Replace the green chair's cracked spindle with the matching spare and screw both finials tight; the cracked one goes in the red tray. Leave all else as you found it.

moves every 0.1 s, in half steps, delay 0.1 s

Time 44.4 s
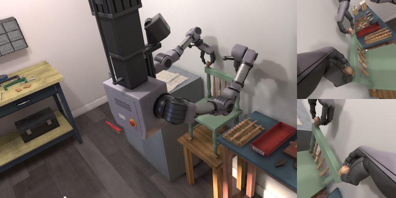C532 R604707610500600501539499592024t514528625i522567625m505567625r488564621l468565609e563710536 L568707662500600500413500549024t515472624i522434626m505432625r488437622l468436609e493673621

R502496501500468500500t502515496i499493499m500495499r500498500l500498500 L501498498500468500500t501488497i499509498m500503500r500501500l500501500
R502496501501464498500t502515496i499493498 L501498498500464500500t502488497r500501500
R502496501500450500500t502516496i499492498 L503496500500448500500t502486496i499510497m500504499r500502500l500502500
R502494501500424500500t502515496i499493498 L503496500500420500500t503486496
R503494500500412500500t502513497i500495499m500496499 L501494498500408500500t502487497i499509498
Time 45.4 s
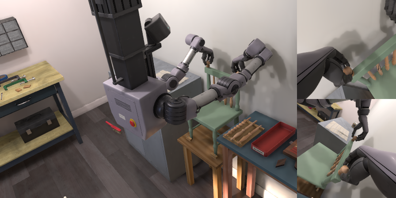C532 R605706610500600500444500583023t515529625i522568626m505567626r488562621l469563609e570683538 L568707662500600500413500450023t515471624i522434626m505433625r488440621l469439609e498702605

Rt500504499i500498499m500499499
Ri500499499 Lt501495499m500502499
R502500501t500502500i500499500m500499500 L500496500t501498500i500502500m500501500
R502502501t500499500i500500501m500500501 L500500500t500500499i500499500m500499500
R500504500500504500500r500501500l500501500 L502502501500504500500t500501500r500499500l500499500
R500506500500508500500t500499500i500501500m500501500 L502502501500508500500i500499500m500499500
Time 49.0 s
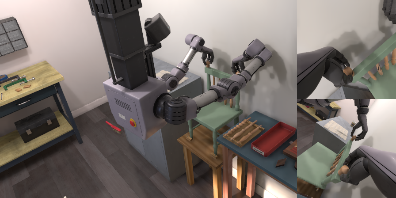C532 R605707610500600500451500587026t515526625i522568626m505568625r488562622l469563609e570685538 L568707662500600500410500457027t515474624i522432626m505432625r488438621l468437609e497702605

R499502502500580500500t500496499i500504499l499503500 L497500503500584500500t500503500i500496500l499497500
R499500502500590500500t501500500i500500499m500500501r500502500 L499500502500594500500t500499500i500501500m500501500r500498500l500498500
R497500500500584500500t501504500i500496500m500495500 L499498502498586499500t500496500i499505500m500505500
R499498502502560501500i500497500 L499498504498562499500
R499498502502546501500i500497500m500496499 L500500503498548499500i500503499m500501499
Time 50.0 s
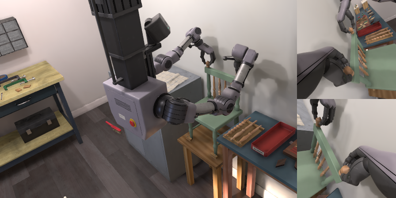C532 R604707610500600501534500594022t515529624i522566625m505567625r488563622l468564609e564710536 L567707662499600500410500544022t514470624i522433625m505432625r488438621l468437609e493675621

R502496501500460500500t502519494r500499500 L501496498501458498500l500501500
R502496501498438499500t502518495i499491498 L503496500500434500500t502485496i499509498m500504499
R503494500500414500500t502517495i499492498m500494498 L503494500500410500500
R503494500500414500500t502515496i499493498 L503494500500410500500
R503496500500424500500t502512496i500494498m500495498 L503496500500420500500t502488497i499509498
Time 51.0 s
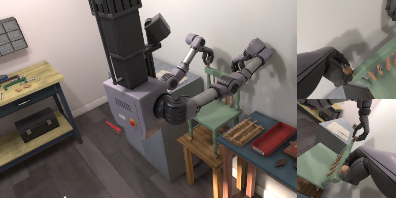C532 R605706610500600500443500582022t515529624i522567625m505567625r488562622l469563609e570682538 L568706662500600500414500450023t515471624i522433626m505433625r488438621l469437609e498701605

Rt501509498 Lt501494499
R498494499501500498500t501512496i500494498m500495498 L498494499t501488497i499507498m500503499
R492478493504502495500t502519494i499490497m500493498 L493478496503504497500t502479493i499512496m500505498
R486468488508504491500t502521493i499489497 L488468492507510492500t503475492i499514496m500507498
R476482479512504484500t502522492i499488496m500492497 L481480489511516491500t503476492i499515496
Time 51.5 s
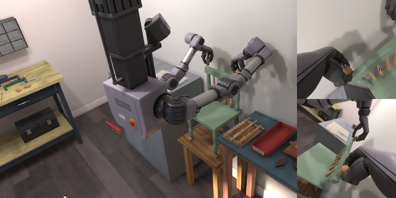C532 R604702609502600502444499583022t515530624i522567625m505567625r488562622l469563609e570684538 L567703662502600502413502452022t514470624i522434625m505433625r488438621l469437609e498701605

R465500473516504479500m500491497 L475496486513518488500m500508498r500501500
R458510469517504478500i499487497m500490497r500499500l500499500 L470504482515520486500t503479492m500508497
R445520466519506474500 L467508480516524485500t503481494i499514496
R431534464521508473500 L461512477520528483500t503483494i499513496m500507497
R419552472517508480500t502520493i499487496 L457524473521534481500t503484495i499512497
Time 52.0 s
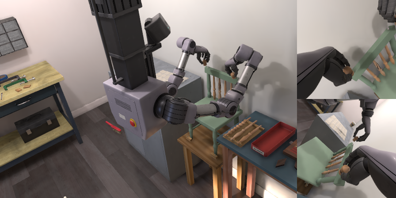C532 R593704602525595518449497586021t515531624i522567625m505567626r488561622l469562609e566711531 L560702657517598515406520472021t514469624i522433626m505432625r488439621l469437609e495713600

R417568489507506492500t502518494i499488496 L455540472522538484500t503485495i499511497m500506498
R418578503499504504500t502517495m500491497 L463564476518540492500
R418582509496502510500t502516495i499490497 L479590479509536502500
R420584507495502509500m500492497 L490608481502532513500t502484495
R421584506495504509500t502516495 L493612483501530517500
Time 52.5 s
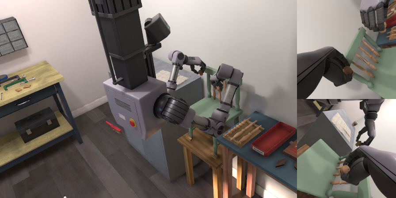C532 R570725600528594520453495588021t515530624i522566625m505567626r488561622l469562609e548737525 L552719650530593521405529509022t515470624i522433626m505433625r488439621l469438609e483732595

R420584507494504510500i499491497 L495612485498530517500t502483495i499512497m500506498
R421582509495504512500 L496606486498526517500
R432580508494504513500 L498598490496522517500
R452578506490502515500t502517495 L501590493491514519500
R471580506487500518500t502518494i499490497m500492497 L505586497489510522500
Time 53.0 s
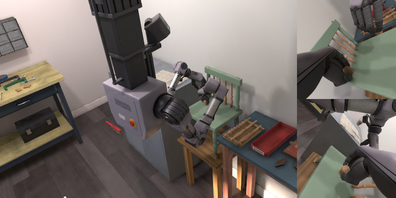C532 R550748601518597513457496590021t515530624i522566625m505567626r488561622l469562609e522750525 L550749646518598512406513532022t515470624i522434626m505433625r488439621l469438609e476739595

R488580505485500524500 L506578500485504524500
R498576506485500524500 L504572501486502522500
R502562504490500518500i499489497 L503556503490500515500t503484495i499511496
R502546501494500510500 L502540501
R501534498t503519494m500491497 L500532500499500502500
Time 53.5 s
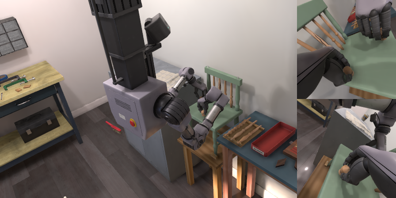C532 R547767602501600501457499590021t515530624i522566625m505567626r488561622l469562609e519752522 L550768646500600500406500534022t515470624i522434626m505433625r488439621l469438609e477737599

R501520498t501510498i500495499m500496499 L498522499t501492498i500505499m500503499
R500508500t499500500i500499500m500499500 L500508500t499500500i500500501m500499500
Rt499500500i500501500m500501500r500501500l500501500 Lr500499500l500499500
Rt500500499 Lt499500500i500499500m500499500
Rt500500499i500501500m500502500r500502500l500502500 Lt500501500m500499500r500498500l500498500
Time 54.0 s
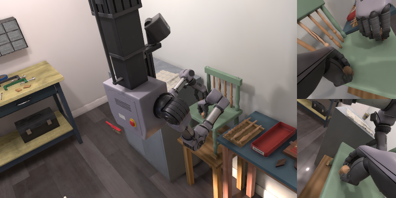C532 R547771602500600500457499590024t515528624i522567625m505567626r488561622l469562609e519753521 L550771646500600500406500534025t514472624i522432626m505432625r488439621l469437609e476737599

Rt500499500i500502500m500502500r500502500l500502500 Li500499500m500498500r500498500l500498500
Rt500495500i501505500m500506500r500506500l499505500 Lt501505500i501495500m500494500r500494500l499495500
Rt500491500i501509500m500506499r499510500l498510500 Lt501508500i501493500m500493501r499489500l498490500
Rt500493500i501506500r499510500l498509500 Li500495499m500495500r499490500l498491500
Ri500502500m500501500 Lt500504500m500499500
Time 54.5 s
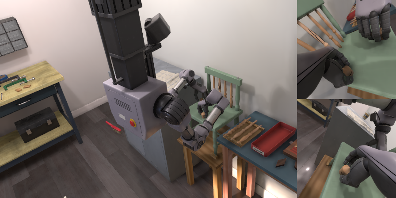C532 R547771602500600500457500590038t515521624i523575625m505574625r487570622l467571609e519753521 L550772646500600500406500534037t515478624i523426626m505425625r487430622l467429610e476737599

Ri500498500 Lm500501500
Rl500501500
R500500500 Lm500501500
Li500501500
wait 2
R500476500i500501501m500501500r500501500l500501500 L500484500t500501500i500499500m500499500r500499500l500499500
R501452498501500498500t500498501i500502501m500502500r500502500l499503500 L500468500
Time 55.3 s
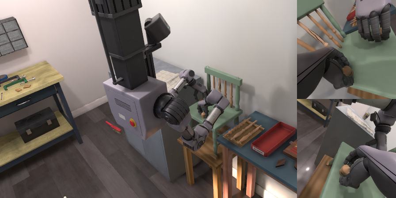C532 R547771602500600500457500590040t515519624i523574625m505574625r487574622l466574609e519753521 L550771646500600500406500534040t515481624i523426625m505426625r487426622l466426609e476737599

R511438496508498488500t500495500i501506500m500506500r499506500l499506500 L503454500500498500500
R519438490514496478500t500491500i501508500m500509500r499508500l498508500 L500446497497496500500t500502500i500498500m500499500r500498500l500498500
R527450481522494469500t500489500i501510500m500510500r499510500l498509500 L501438490492490501500m500499500
R532464478527492460500t500489500i501511500m500511500r499511500l498509500 L500434484486482501500t500501500
R535472478528490458500t500489500i501511500m500511500r499511500l498508499 L500430479482476500500
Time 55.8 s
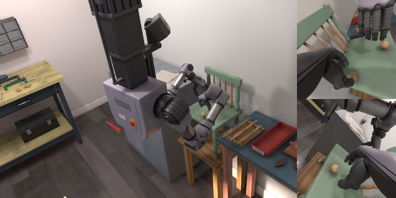C532 R552755600519597514454496588060t515509624i524585626m505585626r486585622l464585609e521753520 L550757644500600496404501528044t515483624i523424625m505424625r487424622l466423609e478735599

R535472478528490458500t500492500r499508500l499506499 L498426475479472500500
R537472479530492457500l499504499 L501422474479470500500
R538474477530492457500 L505420476477470499500
R538476477530492457500 L508418478476470500500
R540476479530492457500 L513418485476470500500
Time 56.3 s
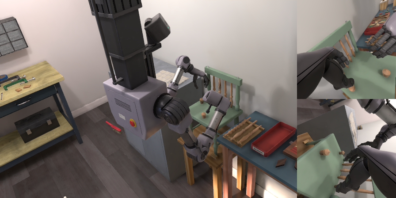C532 R564747595552574542444493582079t515499624i525594626m505594626r485594622l462593608e521757504 L551736637505597477400505501044t515483624i523424625m505424625r487423622l466423609e481733598

R538474480530492457500 L519416490479472500500
R540474482530490457500 L525418493479474500500
R541476480530490457500 L530420496482474500500
R541478480528492458500 L531424501484476500500
R540478482528492458500 L530428505484478500500
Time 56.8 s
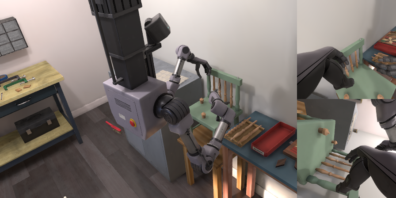C532 R575738590569534563434495575079t515499624i525594626m505594626r485594622l462592608e524758484 L558713634513591461403503474044t515483624i523424625m505424625r487423622l466423609e488723600

R538480483527492460500 L527438505487482500500
R532486488522496469500 L520454504490486499500
R521492491516498479500 L514470502493492499500
R511496496508500488500 L507486501497496500500
hold
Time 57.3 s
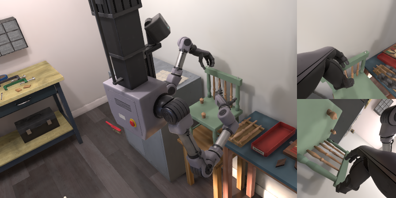C532 R583732587571501571429499571079t515499624i525594626m505594626r485594622l462592608e523758478 L564699635519587454408500462044t515483624i523424625m505424625r487423622l466423609e493713604

hold
hold
hold
hold
B499498505
B496493519
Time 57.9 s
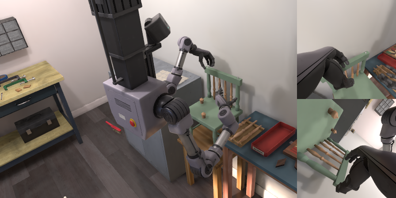C532 R584732587571500570430500571079t515499624i525594626m505594626r485594622l462592608e523758478 L564699635519587454408500461044t515483624i523424625m505424625r487423622l466423609e493713603

B492485536
B490478550
B489476554
B489478551
B492485538
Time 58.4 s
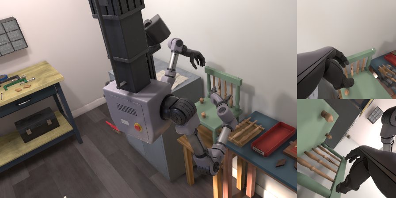C532 R575732596559500581419500559079t515499624i525594626m505594626r485594622l462592608e531758479 L548699641526587458415500447044t515483624i523424625m505424625r487423622l466423609e485713599

B496493519
hold
hold
hold
hold
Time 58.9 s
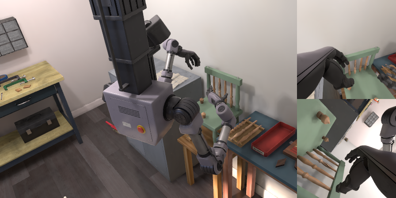C532 R572732599555500584416500555079t515499624i525594626m505594626r485594622l462592608e535758480 L543699642528587459418500443044t515483624i523424625m505424625r487423622l466423609e480713596

hold
R511500512 L518504513
R523500528 L539510528
R534498543 L558512543
R539496547 L570514550
R539498547500498500500 L575518554501498498500
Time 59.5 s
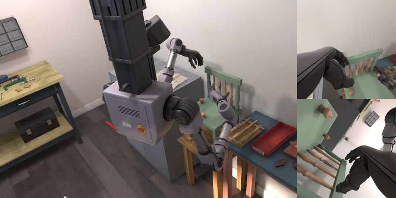C532 R577732605555500584416500555079t515499624i525594626m505594626r485594622l462592608e538757486 L550701648528587459418499443044t515483624i523424625m505424625r487423622l466423609e481707599

R539498544 L575520551
R534498537 L562530535
R528500532 L552544519t500498500i500501500m500501500r500501500l500501500
R522500527 L537550500t500497500r500502500l500502500
R520498525 L523548491t501491499i500504500m500502500
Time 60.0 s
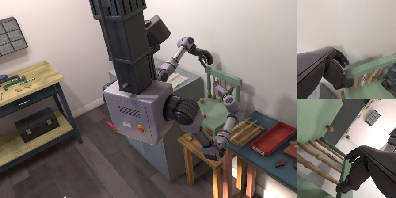C532 R586732616554500584416500554079t515499624i525594626m505594626r485594622l462592608e543754499 L568709659528587459418499443043t515482624i523424625m505424625r487424622l466423609e484687605

R520498523 L513544488t500499500i500500501m500500501
R518498519 L510538488t500494499i500503500m500502500r500504500l501504500
R511498512 L507522492t499502501i500501500m500501500r500501500l500501500
R505496504 Lt500498501i500505500m500505500r500503500l501503500
R500498500 Lt500495501i499507500m500507500r501506500l501505500
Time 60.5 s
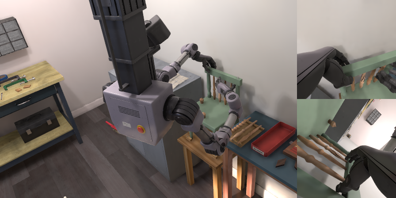C532 R591731622554500584416500554079t515499624i525594626m505594626r485594622l462592608e545752506 L572719656529587459418500442034t515476624i523427625m505426625r487427622l467427609e485690602

R498496499 Lt500491500i499510500m500510500r501509500l502509500
R500494500 Lt500494500i499508500m500511500r501511500l502510500
R500494500 Lt500495500i500501500m500500499r500501500l501505500
R500492500 Lt501486496i499508498m500503498r500503499l500501500
R498492499 L498500499t503469487i499515494m500507496r500505498l500502499
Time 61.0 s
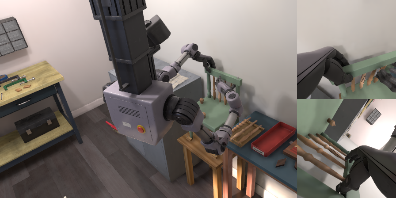C532 R591730622554500584416500554079t515499624i525594626m505594626r485594622l462592608e546752506 L572719656529587460418500442023t515472625i522435626m505435626r488435622l468436610e485690602

R500488500 L500496500501500498500t506459478i498523490m500513495l500504499
R500486500 L499492502502498494500i498523490r500507498l500503499
R500484500 L497490500502498494500t506460479i498524490m500513495l500502500
R500486500t496500500 L497488500504500495500l500502500
R500492500t495500500 L500490500503500497500l500503500
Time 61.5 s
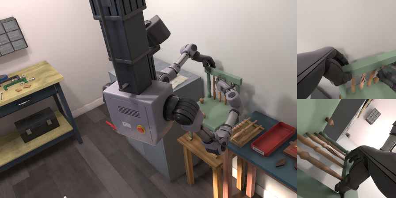C532 R591727622554500584416500554079t518499625i525594626m505594626r485594622l462592608e547751506 L572718656531586461418503442019t515468624i522435625m505434625r488434622l468435609e485694601

R500496500
Rt496500500
Ll500504499
Rt497501500
Rt498501499 L500494500l499503499
L500490500l499503500
